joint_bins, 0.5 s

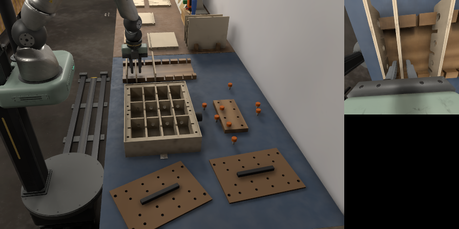R joints -2 33 20 127 -28 23 -44, 413 132 789, 0 0 -100, 100 -2 0, 24. Torso joints 482. Base. Camera 397 -1096 1458, 12 79 -60, 99 -14 1

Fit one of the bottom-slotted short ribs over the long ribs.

129 126 130 128 129 129 127 1 128 128 128 128
